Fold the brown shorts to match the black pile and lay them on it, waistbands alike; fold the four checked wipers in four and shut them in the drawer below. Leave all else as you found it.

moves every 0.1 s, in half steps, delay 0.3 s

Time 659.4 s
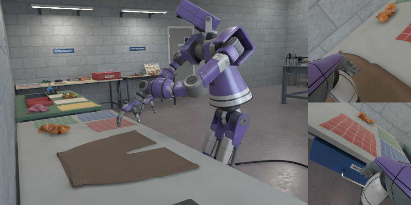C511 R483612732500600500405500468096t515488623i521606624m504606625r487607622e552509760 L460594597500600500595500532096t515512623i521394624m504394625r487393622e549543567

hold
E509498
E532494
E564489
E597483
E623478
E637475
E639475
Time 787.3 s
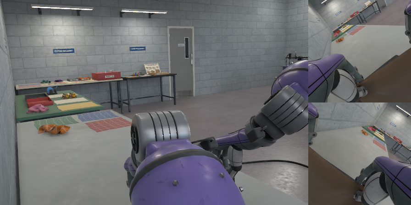C511 R535576384488599508446487583004t515539623i527556626m505559626r487553622e613515405 L494576365501599514535513407001t520460623i523442626m504444625r487449622e522562272

R487528525 L486526523
R486528526i491482492 L486528523499500501500
R487526525t504533483i492480490m500486493r501495498 L487526525
R487528525499500499500e496512498 L487526525
R487528525e495508497 L484528525
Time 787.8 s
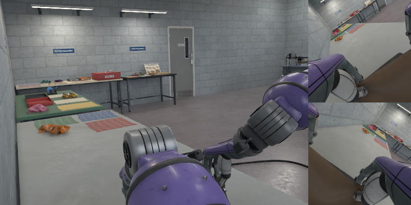C511 R531583391488599508446487584004t515539624i527557626m504558627r487552622e613520405 L490584372501599513535512407001t520460623i523442626m504444625r487449622e524563278

R486526523 L486530523
R486528523i492481491 L487528525500500500500
R487530525499500501500 L487528525
R487528525 L487526525
R487528525m501485493 L486528523500498500500
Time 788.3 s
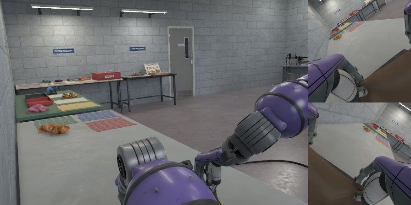C511 R528591398490599507446489584004t515538624i528556626m503559627r487552622e612524405 L486592379501599513535512407001t520460623i523442626m504444625r487449622e525563285

R487528525500500500500i490482492 L486528523
R489528523 L487526525500500500500
R489524521i494479490 L489524521
R492520515i501476489r501495498 L492520515499500501500
R494514511 L492514512
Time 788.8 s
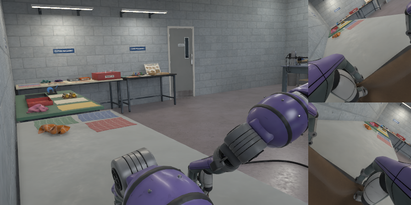C511 R524599405489599506446489584004t515539623i518559626m503557626r487551621e611529404 L483599385502599512535511407001t520460623i523442626m504444625r487449622e528561294

R495506507500500500500
Ri496477490
L499502501
hold
hold
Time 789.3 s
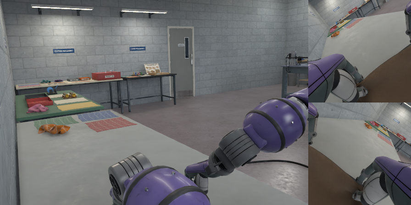C511 R523602407490599506446490584004t517538624i522558626m503556626r487550621e610531403 L481602388502599512535510407001t520460623i523442626m504444625r487449622e529560298

hold
R498504504t503531485i502477490m502489494r501497499 L498502504t499471485i496521490m500510495
R498504507t501519492i502485494m501494496r500502500 L497504505t497483493i497513494m500505497r500497500
R497504505t499502499i502497498m500502499r500508500 L498502507t495500499i495502498m500498499r500492500
R495502507t498497501i501499499m500502499r500508500 L497500505t495504501i494500500m501498500
R495502507t497491501i501504499m500507499r500512500 L494502505500500500500t496510501i497495499m501494499r500490500
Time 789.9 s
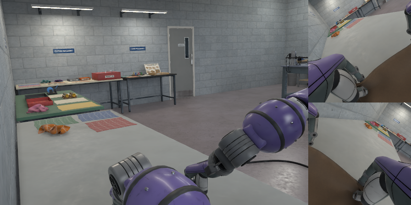C511 R523602408490599506446489584004t517538624i520559626m504556626r488551621e610531403 L481602388502599512535510407002t520460623i527443626m503443626r487448622e529559299

R497502505t497495500i501501499m500503499r500506500 L495502507t497507501i498497500m500497500r500496500
R497502505t498492499i501507499m500507499r500507500 L497500505t497510500i499492499m500494500r500493500
R497502505t498495500i500504500m500502500r500502500 L497500505t498507500i500497500m500498500r500497500
R497502505t499491500i500507500m500505501r500505500e496494498 L497500505t498510500i501495500m500495500r500494500
R498500504t499492500i499503500 L497500505t499507500i501498500m500497500r500497500
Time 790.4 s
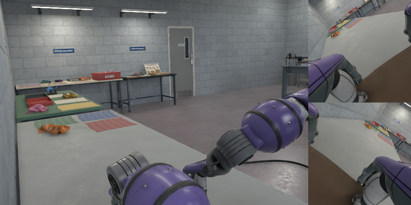C511 R522602409489599506446490584018t515530624i522563625m504563625r488564621e610532403 L480602390502599512535510407019t515470624i520436625m504437625r487437622e529558301

R498500504t499490500i500504500m500505500r500506500 L496500504t499509500i500495500m500494500r500495500
R497500505 L497500505t500506500i500497500m500497500
R497502505t500491500i500504501m500505500r500505500 L498502504t500507499i500495500m500495500r500495500
R498500504i500504500m500504500 L498500504m500496500r500496500
R498490504t500494500 L498490504t501504500i500497500r500497500
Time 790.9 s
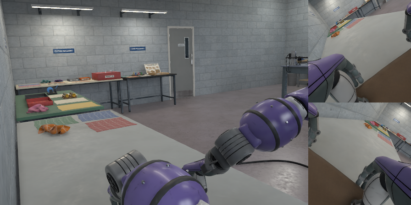C511 R521602411489599506446490584035t514520624i521570625m504570625r488571621e609531402 L479602391502599512535510407036t514481624i521430625m504430625r487430622e529556304

R497478503t500495500i500502500m500502500r500502500 L498478504t501503500i500498500m500498500r500497500
R499468501500498500500 L497468503500498500500t501501501
R500462503500496500500t500502500i500502500m500502500r500502500 L499462501500496500500t501498501i500498500m500498500
R504458504500492500500t500504501 L504460499500494500500t501496501
R510460505500488500500m500502500r500502500 L509460495500490500500t500497500i500498500m500498500r500499500
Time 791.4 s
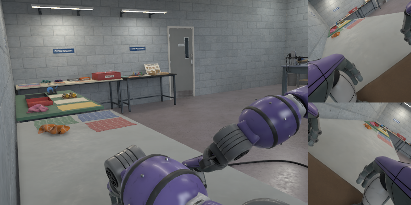C511 R520598411490599506446490583047t514512624i521575625m504575625r487575621e610529403 L479598392502599512536510407046t514486624i521425625m504425625r487424622e529554305

R515462502499484499500i500501500r500501500e529470517 L513462491499488499500t500499500
R521460506499484499500i500501500r500502500e533468519 L519462488499488499500t500501500m500499500r500498500
R529462509499484501500i500501500m500501500r500501500e545474524 L525462486500488500500i500499500m500499500
R535466509499484501500t500499500i500502500m500502500r500502500e551478524 L529466482499490499500t500502500i500498500m500499500r500498500
R540464510499486499500r500501500 L537466478499490499500t500501500i500499500m500499500
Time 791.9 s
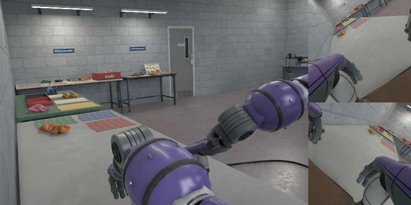C511 R523587413489599504436490576046t515516625i521577625m504577625r487578621e616522407 L482587391501599512544510411045t515483624i521423625m504423625r487423622e527555300

R546470510499486499500t500498500i500502500r500501500 L541470474499488499500t500502500i500499500m500498500r500498500
R552472510499484499500r500501500 L543472470499488499500t500501500i500499500e492512467
R557474511499484499500t500498500m500501500 L547474469499490499500t500501500i500498500e493510468
R560478511499486499500r500501500 L550478466499490499500t500501500
R557484511500488500500i500501500r500501500 L550484466499490499500m500499500r500499500
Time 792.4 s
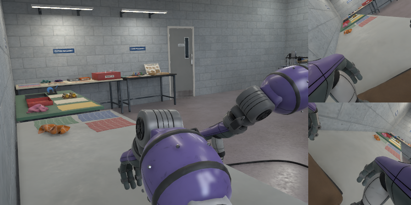C511 R535578415489599502426490566049t515515625i521579625m504579625r487579621e632516413 L492578384500599511554510416049t515485624i521421625m504421625r487420622e525559291

R548490509499490499500 L543490473499492499500
R535492506499492499500 L531492478499496499500
R520496504 L518496487499498499500
hold
hold
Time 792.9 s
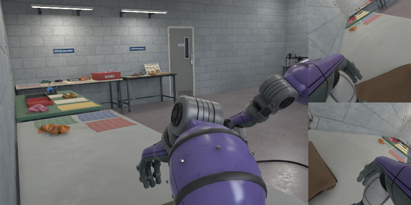C511 R549574418489599501419491558051t515514625i521580625m504580625r487580621e648515416 L504574376499599511560509421051t515486624i521420625m504420625r487419622e525563285

R500500500
hold
B500498501
B500496503
B499493506
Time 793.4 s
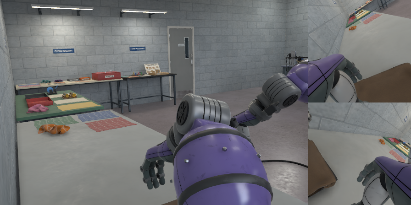C511 R550574418490599500419491558051t515514625i521580625m504580625r487580621e649515416 L504574376500599510561509421051t515486624i521420625m504420625r487419622e525563285

B499490508
B499487510
B499484512
B499481514
B499479516
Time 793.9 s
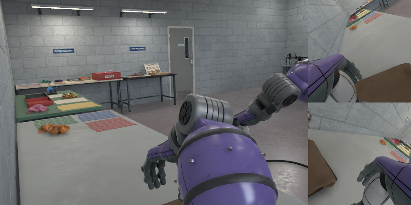C511 R550574418490599500417491556051t515514625i521580625m504580625r487580621e649515420 L505574375499599511563509422051t515486624i521420625m504420625r487419622e528563285

B499476518
B499474519
B499472521
B498470523
B498469524
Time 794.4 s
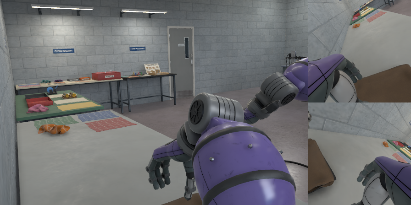C511 R551574422490599499414491551051t515514625i521580625m504580625r487580621e649515429 L509574376499599511567509427051t515486624i521420625m504420625r487419622e537563287

B498467525
B499465527
B499464528
B498462529
B498462529
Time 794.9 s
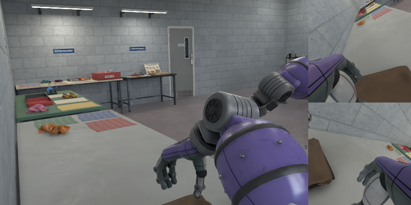C511 R551574426490599499410491542051t515514625i521580625m504580625r487580621e648515443 L513574376498599510574509433051t515486624i521420625m504420625r487419622e550563291

B498461529
B498461530
B498460530
B499461530
B499460530
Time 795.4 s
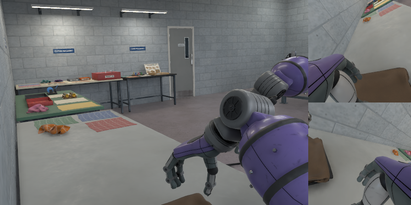C511 R550574431490599497406491532051t515514625i521580625m504580625r487580621e645515459 L519574378497599510581509442051t515486624i521420625m504420625r487419622e565563297

B498461529
B498462529
B498463528
B498464528
B499466526
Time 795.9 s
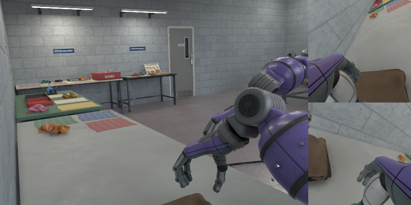C511 R550574437490599496403491521051t515514625i521580625m504580625r487580621e641515475 L524574380496599510587509451051t515486624i521420625m504420625r487419622e579563305

B499467525
B498468524
B498469523
B499472522
B499474520
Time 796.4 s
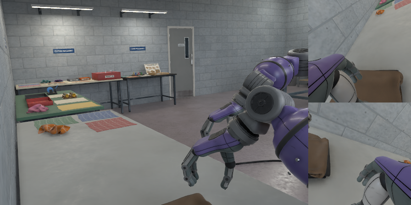C511 R548574441491599495401491511051t515514625i521580625m504580625r487580621e635515488 L528574382495599509591509460051t515486624i521420625m504420625r487419622e591563313

B499477517
B499480515
B499482514
B499484512
B499487510
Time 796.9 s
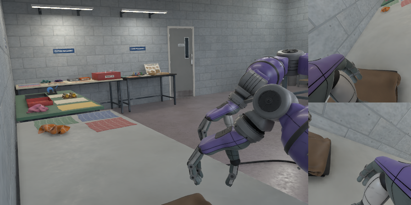C511 R547574445491599495400491504051t515514625i521580625m504580625r487580621e630515497 L531574384494599509594509467051t515486624i521420625m504420625r487419622e598563319

B499491507
B499493505
B500496503
hold
B500498501
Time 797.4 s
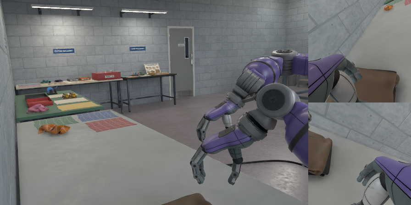C511 R546574446491599494400491501051t515514625i521580625m504580625r487580621e628515502 L533574385494599508595509470051t515486624i521420625m504420625r487419622e602563323

B501496503
B502493505
B502490507
B502487509
B503484511
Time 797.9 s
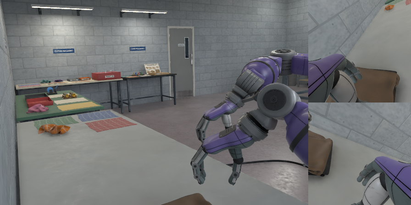C511 R546574446491599494400491500051t515514625i521580625m504580625r487580621e627515503 L533574386494599508595509471051t515486624i521420625m504420625r487419622e603563324

B504482512
B504480513
B504478515
B505476517
B506473519
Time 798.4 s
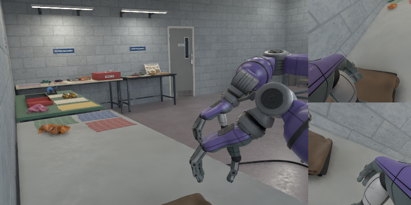C511 R543574449492599494400491496051t515514625i521580625m504580625r487580621e621515509 L532574388493599508596509475051t515486624i521420625m504420625r487419622e605563329

B506471519
B506470520
B507468522
B507467523
B507465524
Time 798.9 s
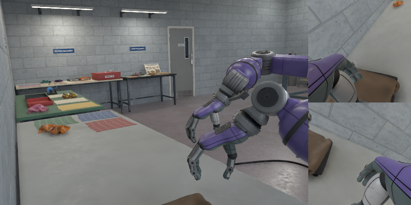C511 R537574454492599493401491488051t515514625i521580625m504580625r487580621e611515519 L531574392493599508598509482051t515486624i521420625m504420625r487419622e608563339

B508465524
B508464525
B508462526
B508461527
B509461527
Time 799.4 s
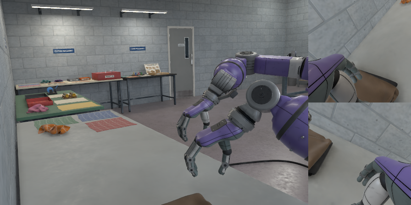C511 R530574459493599493403491480051t515514625i521580625m504580625r487580621e598515531 L529574397492599507599509491051t515486624i521420625m504420625r487419622e610563351

B509461527
B509461527
B508460527
B508461527
B508461527
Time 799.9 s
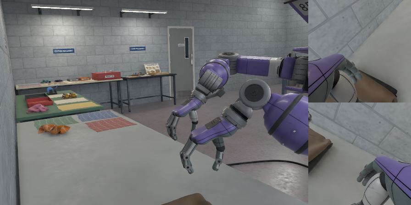C511 R521574464493599492405491469051t515514625i521580625m504580625r487580621e581515543 L527574402491599506600509501051t515486624i521420625m504420625r487419622e612563364

B509461527
B509462526
B508463525
B507465524
B507466523
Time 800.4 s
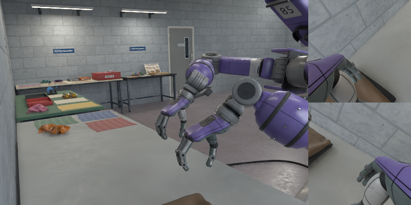C511 R511574468494599491409491460051t515514625i521580625m504580625r487580621e563515552 L524574408491599505599509511051t515486624i521420625m504420625r487419622e612563378

B507467523
B507468522
B506471520
B506472519
B505474518
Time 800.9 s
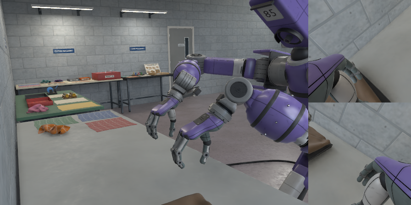C511 R503574471495599491413491452051t515514625i521580625m504580625r487580621e547515559 L521574412490599504598509520051t515486624i521420625m504420625r487419622e612563390

B505476517
B505478515
B504481513
B503483511
B503485510
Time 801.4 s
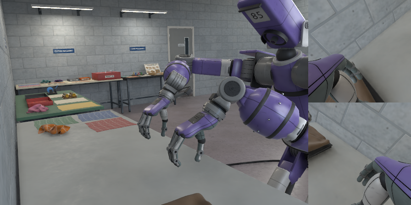C511 R496574473496599490416491446051t515514625i521580625m504580625r487580621e535515564 L518574415490599504596509527051t515486624i521420625m504420625r487419622e610563400

B503488508
B502491506
B501493505
hold
B500499501
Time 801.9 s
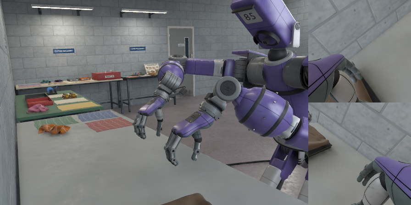C511 R493574474496599490418491444051t515514625i521580625m504580625r487580621e528515566 L516574416490599503595508530051t515486624i521420625m504420625r487419622e609563404

B500499500
B500498500
B501496500
B501494500
B501493500
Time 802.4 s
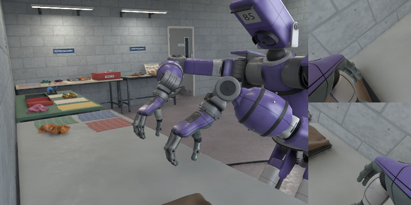C511 R492574474496599490418491443051t515514625i521580625m504580625r487580621e527515566 L516574416490599503595509530051t515486624i521420625m504420625r487419622e609563405

B501492500
B501490500
B501489500
B501488500
B501486500
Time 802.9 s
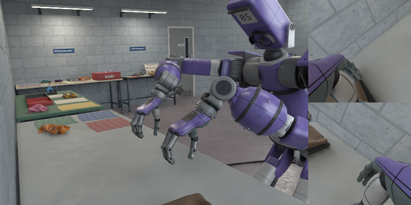C511 R490574477496599490418491443051t515514625i521580625m504580625r487580621e524515570 L514574420490599503595509530051t515486624i521420625m504420625r487419622e607563409

B502485501
B502483501
B502482500
B502480500
B502479500
